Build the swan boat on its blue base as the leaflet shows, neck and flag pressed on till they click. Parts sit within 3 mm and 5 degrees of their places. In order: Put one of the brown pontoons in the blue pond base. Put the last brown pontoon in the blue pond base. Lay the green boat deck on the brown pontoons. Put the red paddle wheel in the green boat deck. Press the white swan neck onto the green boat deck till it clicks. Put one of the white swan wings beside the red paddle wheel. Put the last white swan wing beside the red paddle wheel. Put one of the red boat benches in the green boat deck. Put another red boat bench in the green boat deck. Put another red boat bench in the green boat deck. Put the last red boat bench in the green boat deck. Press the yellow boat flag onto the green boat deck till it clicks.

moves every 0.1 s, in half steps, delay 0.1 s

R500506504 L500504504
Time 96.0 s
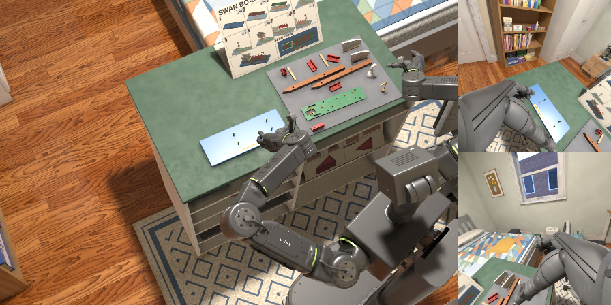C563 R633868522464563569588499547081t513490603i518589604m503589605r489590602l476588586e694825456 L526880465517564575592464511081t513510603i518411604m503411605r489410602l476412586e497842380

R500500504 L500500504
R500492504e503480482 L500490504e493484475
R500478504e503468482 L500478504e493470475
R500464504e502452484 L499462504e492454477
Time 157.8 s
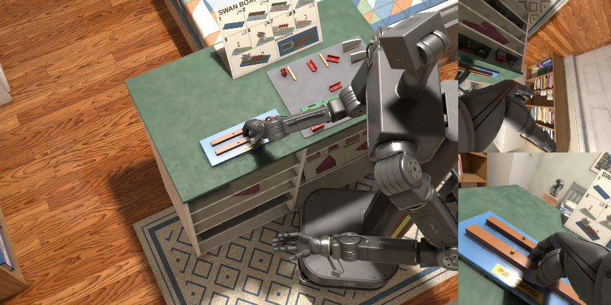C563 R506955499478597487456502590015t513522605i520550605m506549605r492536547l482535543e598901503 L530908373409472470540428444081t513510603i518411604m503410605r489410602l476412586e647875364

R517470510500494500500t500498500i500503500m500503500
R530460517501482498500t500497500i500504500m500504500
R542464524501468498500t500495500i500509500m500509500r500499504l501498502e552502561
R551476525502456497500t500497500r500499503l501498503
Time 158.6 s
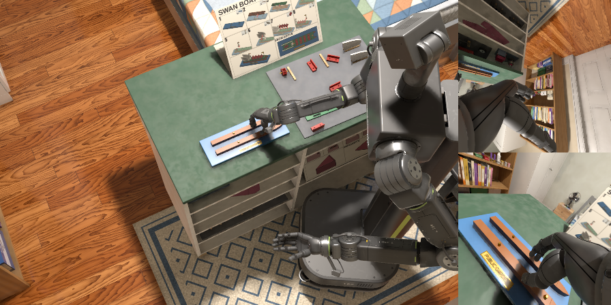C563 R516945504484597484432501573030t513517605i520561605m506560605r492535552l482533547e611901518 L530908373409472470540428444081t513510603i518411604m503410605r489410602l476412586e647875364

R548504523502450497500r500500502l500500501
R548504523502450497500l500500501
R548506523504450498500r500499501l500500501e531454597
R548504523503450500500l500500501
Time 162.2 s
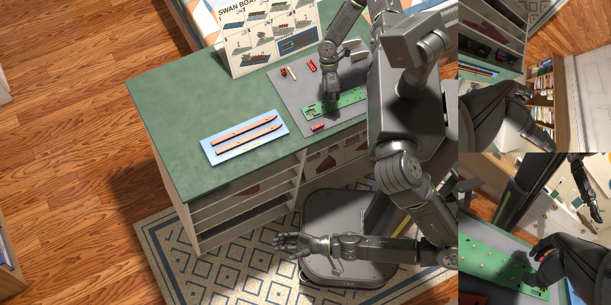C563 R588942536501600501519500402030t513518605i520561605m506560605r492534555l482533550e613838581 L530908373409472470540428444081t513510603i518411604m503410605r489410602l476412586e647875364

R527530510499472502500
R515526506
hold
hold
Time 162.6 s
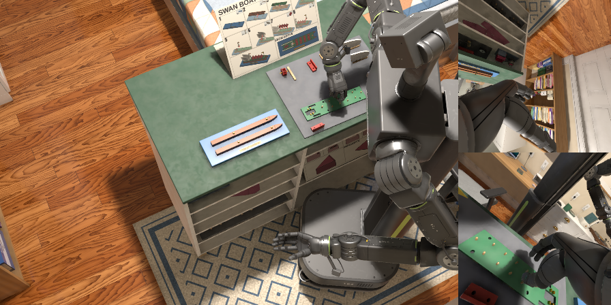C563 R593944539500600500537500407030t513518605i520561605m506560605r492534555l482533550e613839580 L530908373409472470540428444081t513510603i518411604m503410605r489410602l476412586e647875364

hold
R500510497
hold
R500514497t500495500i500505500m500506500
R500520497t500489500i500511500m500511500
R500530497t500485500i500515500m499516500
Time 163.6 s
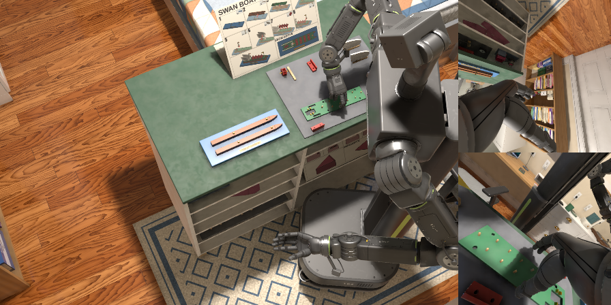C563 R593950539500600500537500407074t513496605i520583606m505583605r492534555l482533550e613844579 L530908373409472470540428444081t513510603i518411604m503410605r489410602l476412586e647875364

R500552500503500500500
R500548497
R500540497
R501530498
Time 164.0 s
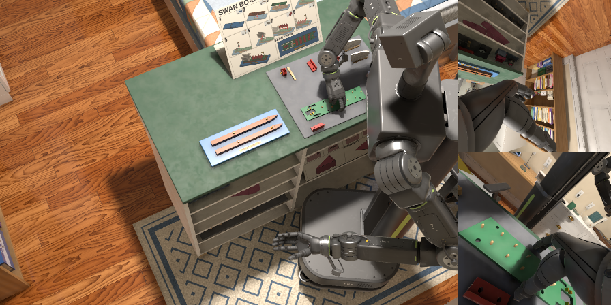C563 R593957539500600500537500407076t513495605i520583606m506584605r492534555l482533550e612850578 L530908373409472470540428444081t513510603i518411604m503410605r489410602l476412586e647875364

hold
hold
R500512500
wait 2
Rt500504500i500496500m500495501
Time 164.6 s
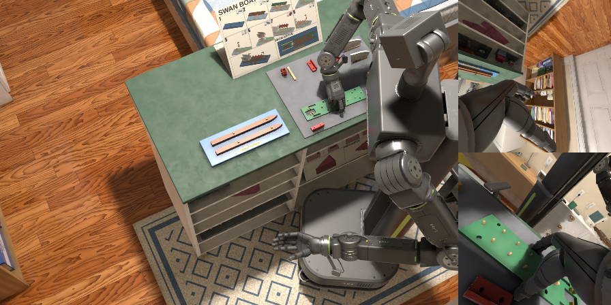C563 R593958539500600500537500407074t513496605i520582606m506584605r492534555l482533550e612852577 L530908373409472470540428444081t513510603i518411604m503410605r489410602l476412586e647875364

hold
Rm500495500
Rt500503500i500497500m500495500
Rt500503500i500497500m500495500
Ri500497499m500494500
Rt500503499i500497499
Ri500496500m500495501
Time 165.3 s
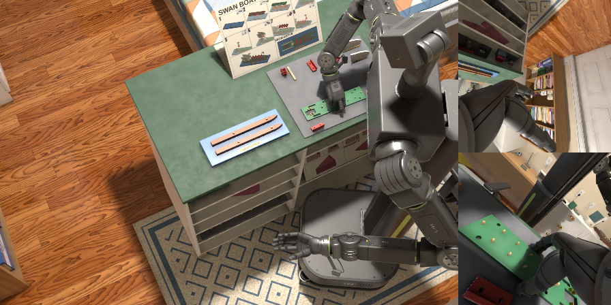C563 R593958539500600500538500407063t513502605i520576605m506579605r492534555l482533550e612852577 L530908373409472470540428444081t513510603i518411604m503410605r489410602l476412586e647875364

Rt499503500i500494501m500495501
Rt499506500i500499500m500495500
Rt500501500
Rm500495500
Rt500501500m500500501
Rt500509500i500496500m500497500
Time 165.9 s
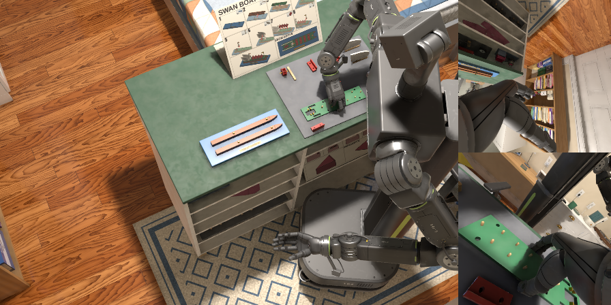C563 R593958539500600500537500407058t513504604i520574605m506575605r492534555l482533550e612852577 L530908373409472470540428444081t513510603i518411604m503410605r489410602l476412586e647875364

Rt501515500i499493501m500494500r500500498l500500498
Rt501519499i499490500m500491499
Rt501517499r500500497
Ri499489500m499490499l501500498
Rr500500498
Rr500500498l500500498
hold
Rt501517498m500491499r500500498l500500498
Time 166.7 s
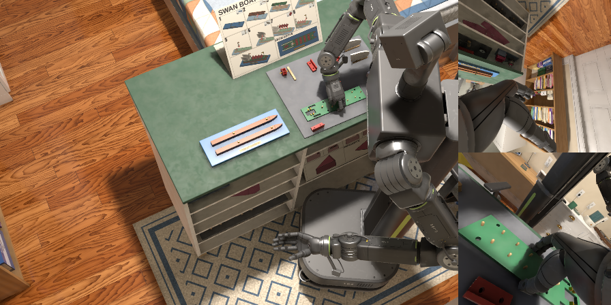C563 R593958539500600500538500407055t512506605i520574605m505574605r492534551l482533546e612852577 L530908373409472470540428444081t513510603i518411604m503410605r489410602l476412586e647875364

R500512500500500500500
Rr500500498l500501498
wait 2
R500488500r500501499l500501499
R494464498498500499500
R470438490491500496500
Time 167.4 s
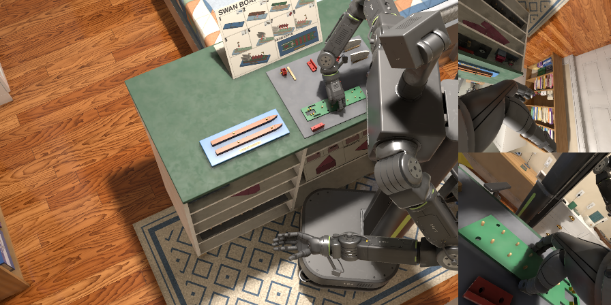C563 R593958539500600500538500407055t512506604i520573605m505574605r492534548l482534543e612851577 L530908373409472470540428444081t513510603i518411604m503410605r489410602l476412586e647875364

R439428478480498493500
R406438466471498489500t501518499i500491500r499501499
R385454458463498486500e453544486
R370470454459498482500e437572471
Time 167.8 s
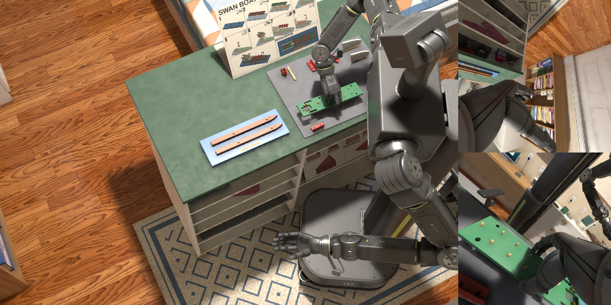C563 R586946536503600492538492408055t512506604i520573606m505574605r492535548l482535543e611846579 L530908373409472470541428444081t513510603i518411604m503410605r489410602l476412586e647875364

R364478452456498482500e422584460
R362480451457498484500e412584451
R365482448463498486500e399568446
R366484446e387542447
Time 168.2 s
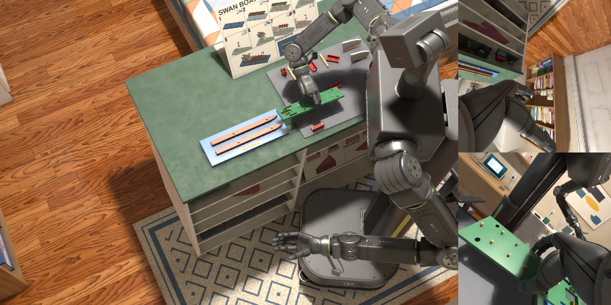C563 R565940528514594469537466413055t512506604i520573606m505574605r491535547l482535543e600859573 L530908373409472470540428444081t513510603i518411604m503410605r489410602l476412586e647875364

R367486445492498497500e385516450
R368490443511498505500e388494457
R368492443526498512500e395482458
R369492441537498517500e403476456
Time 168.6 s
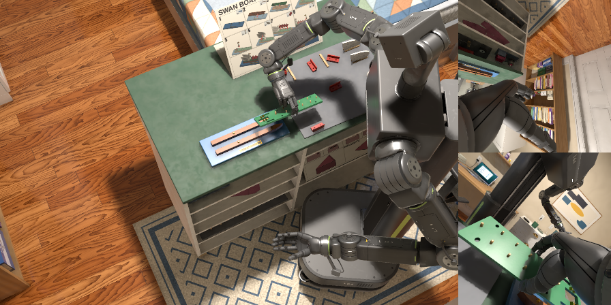C563 R543936519518591461536458417055t512506604i520573606m505574605r491535547l482535543e581864565 L530908373409472470540428444081t513510603i518411604m503410605r489410602l476412586e647875364

R369494441542498521500e408478450
R371496440543500522500e408480440
R374502442542500521500e410482429
R394536452537500517500
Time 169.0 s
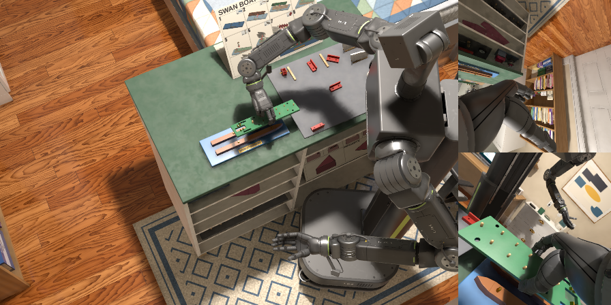C563 R521935510509598482541480411055t512506605i520573606m505574605r491535547l482535543e565861556 L529909373409472470540428444081t513510603i518411604m503410605r489410602l476412586e646875363

R420570464529498514500
R454584479
R481576489
R495550496504500505500
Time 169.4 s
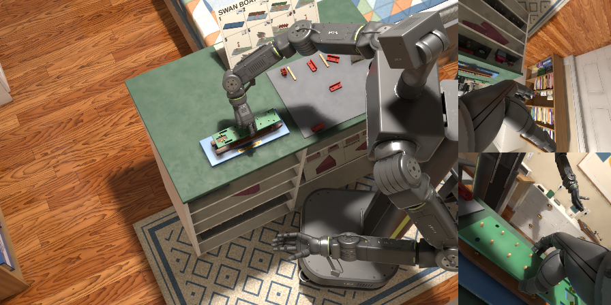C563 R505943503502600499542498409055t512506605i520573606m505574605r491535547l482535543e554864540 L529909373409472470540428444081t513510603i518411604m503410605r489410602l476412586e646875363

hold
hold
hold
hold
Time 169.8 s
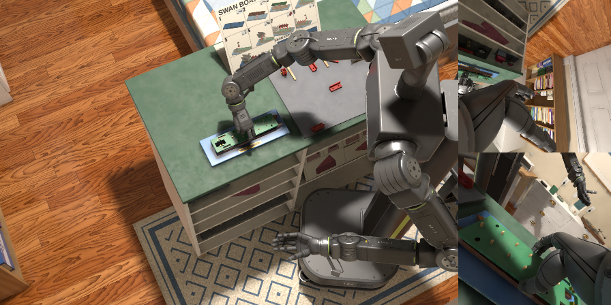C563 R505949503500600500542500409055t512506605i520573606m505574605r491535547l482535543e553867534 L530909373409472470540428444081t513510603i518411604m503410605r489410602l476412586e646875363

hold
R502502501
R502500501
R502496501
hold
R500496500
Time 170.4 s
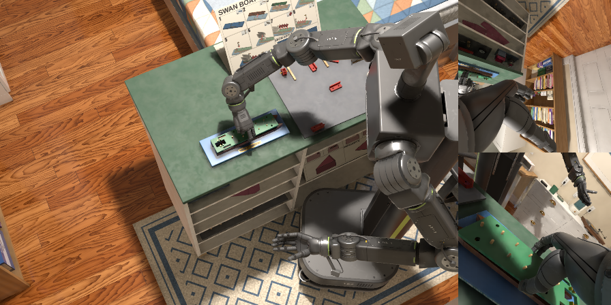C563 R505949503500600500542501409055t512506605i520573606m505574605r491535547l482535543e553867535 L529909373409472470540428444081t513510603i518411604m503410605r489410602l476412586e646875363

hold
hold
hold
hold
R502502501500502497500
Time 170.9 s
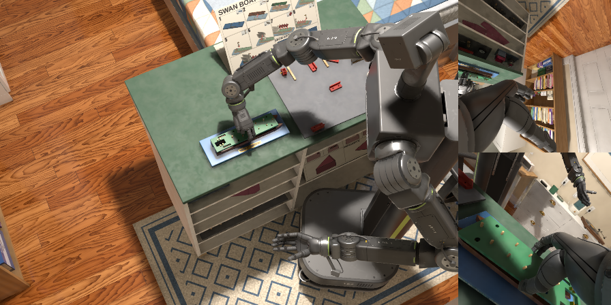C563 R505948503500600500542501409055t512506605i520573606m505574605r491535547l482535543e553866535 L529909373409472470540428444081t513510603i518411604m503410605r489410602l476412586e646875363

R500502503
R500502503501504496500
R499502502501504496500
R499504502
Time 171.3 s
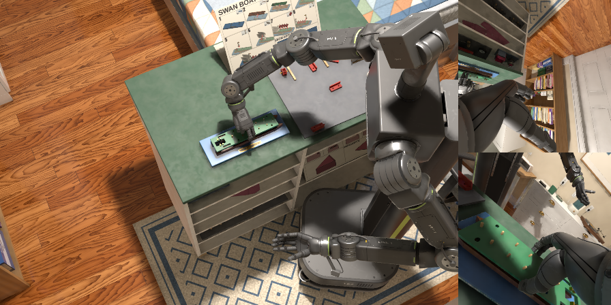C563 R505948503502600500541500409055t512506605i520573606m505574605r491535547l482535543e553867535 L529909373409472470540428444081t513510603i518411604m503410605r489410602l476412586e646875363

R499508502
R502510501
R502510501
R502510501
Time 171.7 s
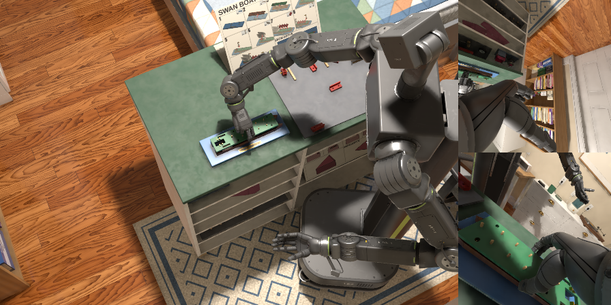C563 R504949503503600500540499408055t512506605i520573606m505574605r491535547l482535543e552867533 L529909373409472470540428444081t513510603i518411604m503410605r489410602l476412586e646875363

R500512500
R500514500
R500502500
hold
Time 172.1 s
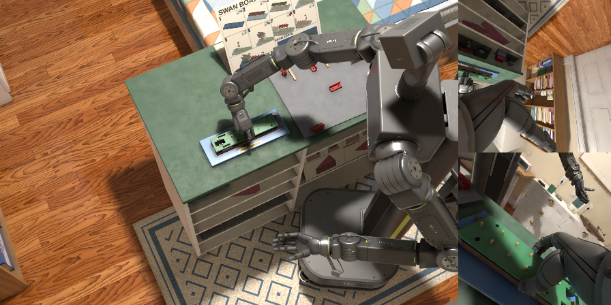C563 R504950503503600501540499408055t512506605i520573606m505574605r491535547l482535543e552868531 L530909373409472470540428444081t513510603i518411604m503410605r489410602l476412586e646875363

hold
hold
hold
hold
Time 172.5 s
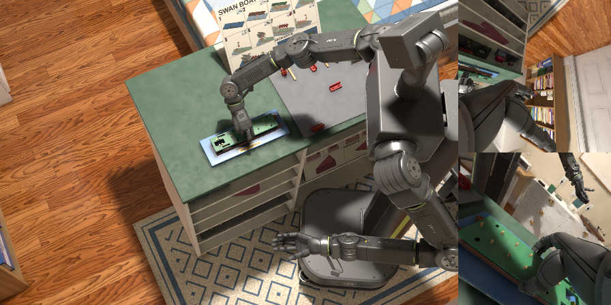C563 R504949503503600501540500408055t512506605i520573606m505574605r491535547l482535543e552867532 L529909373409472470540428444081t513510603i518411604m503410605r489410602l476412586e646875363

hold
R503502500502500501500
R504500501503500502500
R504502501
R503506502
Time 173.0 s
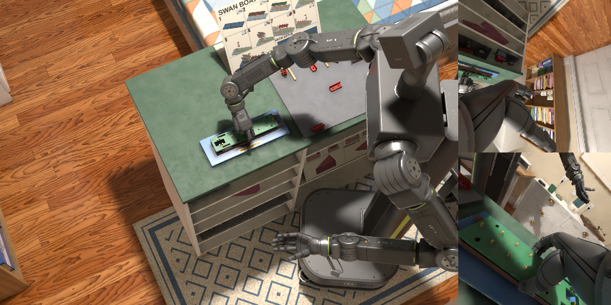C563 R505949503502600501540500408055t512506605i520573606m505574605r491535547l482535543e552867533 L529909373409472470540428444081t513510603i518411604m503410605r489410602l476412586e646875363

R502510501
R500512500
R500514500
R500514503
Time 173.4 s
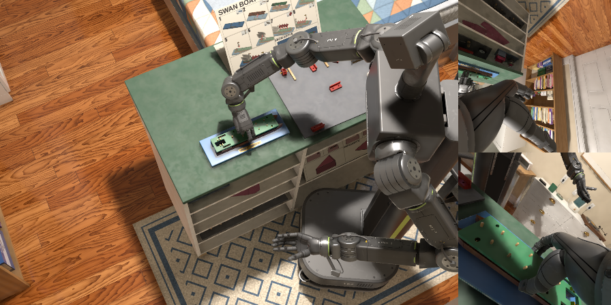C563 R505950503502600502540501408055t512506605i520573606m505574605r491535547l482535543e553867533 L530909373409472470540428444081t513510603i518411604m503410605r489410602l476412586e646875363

R500510503
hold
R502504501t503518498i498490499r500501500
hold
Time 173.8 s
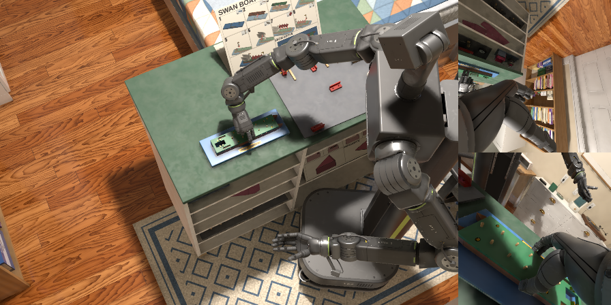C563 R505951503502600502540501408055t512506605i520574606m505574605r491535547l482535543e552868531 L530909373409472470540428444081t513510603i518411604m503410605r489410602l476412586e646875363

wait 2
Rt501510500i500495500m500495500
R502502501t500501500i500499500m500499500
R502500501t500499500i500501500m500501500
R499496502t500499500i500502500m500502500
R499482502t500498500i500502500m500502500
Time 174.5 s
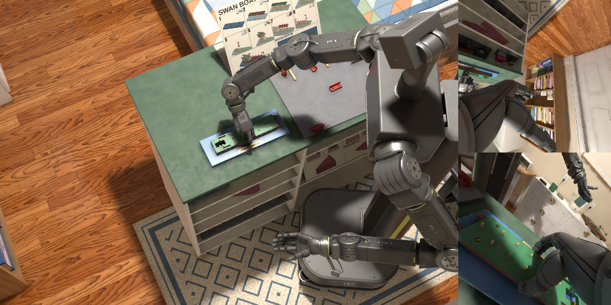C563 R505951503502600502540501408058t512504604i519575605m505575605r491536547l482535543e552868532 L529909373409472470540428444081t513510603i518411604m503410605r489410602l476412586e646875363

R500460500t500498500i500502500m500502500
R500432500t501493500i500506500m500506500r500500501l500500501
R501412498m500505500r500500503l500498505
R500414500r500499503l500499504
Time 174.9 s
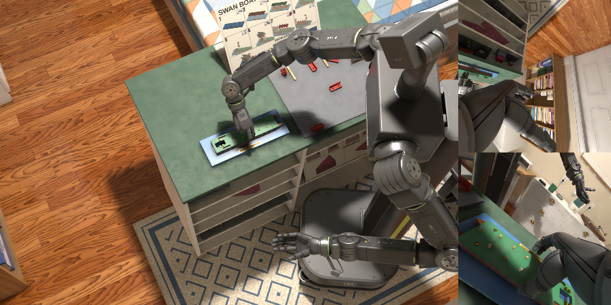C563 R505946503502600502540502408064t512501604i520578605m505578605r491536547l482535543e553865537 L529909373409472470540428444081t513510603i518411604m503410605r489410602l476412586e646875363

R502432501r500498505l501498503e502456544
R502460501l501499502e499472524
Rr500500503l501499502
R501496498r500500502l500500502
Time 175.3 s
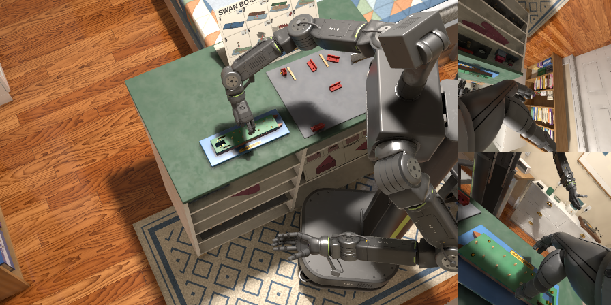C563 R504934503501600502540502408072t513497604i520582605m505582605r492534553l482533548e554859545 L530909373409472470540428444081t513510603i518411604m503410605r489410602l476412586e646875363

Rr500500502
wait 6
R501500498m500499500
Rt500498500i498502500m499490499
Rt500496500i496505500m499467486
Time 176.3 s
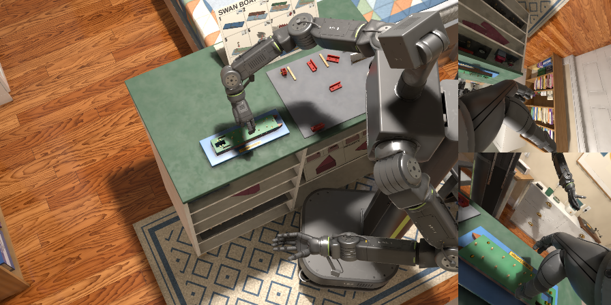C563 R504933503502600502540501408072t513497604i519582605m505581605r492534555l482533550e554859545 L529909373409472470540428444081t513510603i518411604m503410605r489410602l476412586e646875363

Rt500494499i494506499m499461470
Rt500495499i495504499m501470461
Ri498502499m500487473
Ri499501500m500497491
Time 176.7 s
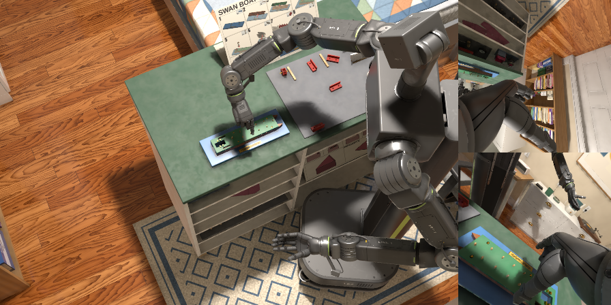C563 R504933503502600502540501408060t512490603i513588604m505538570r492534555l482533550e554859545 L529909373409472470540428444081t513510603i518411604m503410605r489410602l476412586e646875363

Rm500499496
hold
R505502506498504499500t500505501i499495501
R508502516495510496500t500511501i499491501
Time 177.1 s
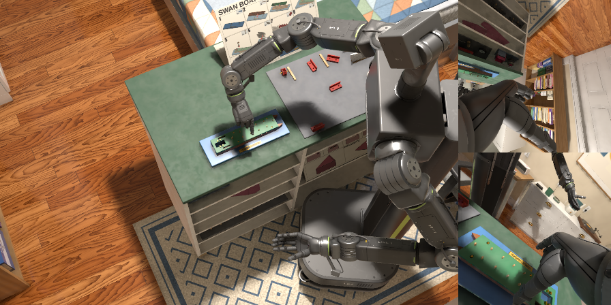C563 R504933503502600502540501408060t512490603i513587604m505537563r492534555l482533550e554859545 L529909373409472470540428444081t513510603i518411604m503410605r489410602l476412586e646875363

R515502531490518493500t500512501i500488501
R522502548485528489500t500512500
R528502560482534487500t500512500i500496498
R529502566479538485500t500512500i500495499
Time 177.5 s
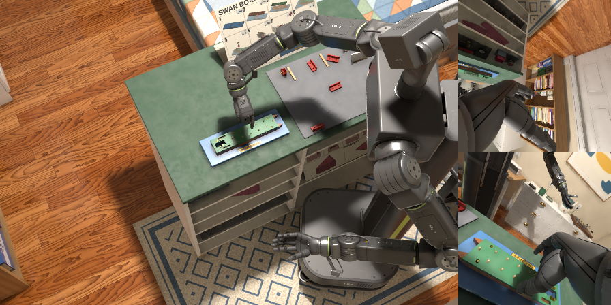C563 R507933508506600496530495405038t513504605i513574606m505536562r492534555l482533550e557859548 L529909373409472470540428444081t513510603i518411604m503410605r489410602l476412586e646875363

R530502567478540486500t500512500i500491499
R530502567478540486500i500488500
R532502565477540488500t500501500i500497500
R530502564477540491500t501507499i501492499m500500498r500500499l501500499e552498541
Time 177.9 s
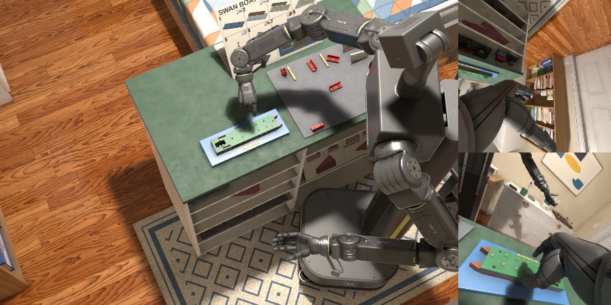C563 R511933518511598482507481402020t513517605i513563605m505536562r492534555l482533550e565861556 L529909373409472470540428444081t513510603i518411604m503410605r489410602l476412586e646875363

R531502562476540492500t500502500i500497500m501500500r500500501l500500501
R531504562476540492500t500504499i500494499r500499500l501500500
R533504564476542492500t499499500i499500500m500500501r500500501l500500501
R534504565478542493500
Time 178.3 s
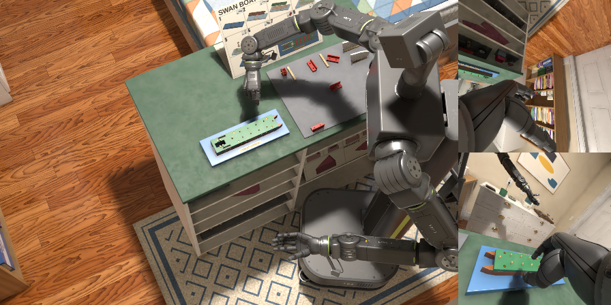C563 R516933528511594466483468407014t513520604i513559605m506536562r492534555l482533550e574862562 L529909373409472470540428444081t513510603i518411604m503410605r489410602l476412586e646875362

R535504568481542496500
R535506570484544495500
R537506572488544493500e569498528
R538508573494546491500t500499500e573498529
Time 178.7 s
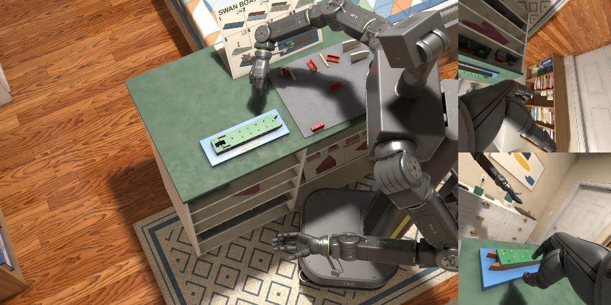C563 R521933539504589454461459418016t512519604i513560605m505536562r492534556l482533550e583863566 L530909373409472470540428444081t513510603i518411604m503410605r489410602l476412586e646875362

R538508573499544487500e574494527
R538510573505544484500e571488525
R538518573507540480500e563490516
R537518574512540477500e555486516
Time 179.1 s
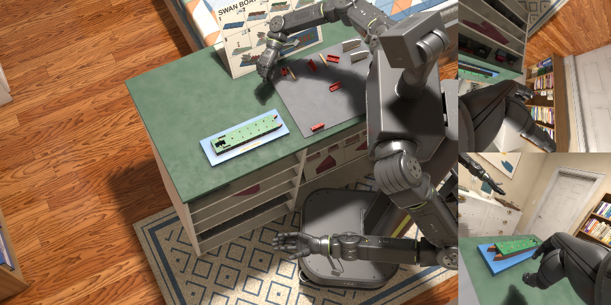C563 R527933551498589454438463431017t512518604i513560605m505536562r492534556l482533550e595862571 L530908373409472470540428444081t513510603i518411604m503410605r489410602l476412586e647875364

R537520572512538474500e547486514
R537522572510538473500e538482513
R536522573508536472500
R537520574507536470500
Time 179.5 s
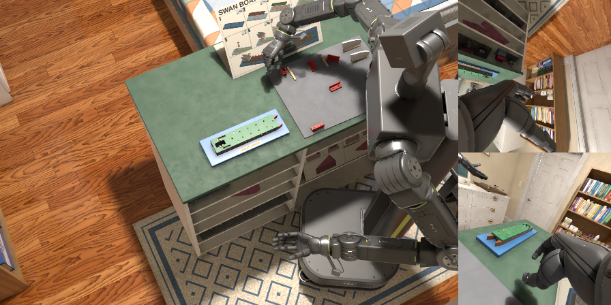C563 R533935564502591459420477445017t512518604i513560605m505536562r492534556l482533550e603860573 L530908373409472470540428444081t513510603i518411604m503410605r489410602l476412586e647875363

R536522576506536472500
R537524574504538471500
R533528564502532474500
R527532545500524480500
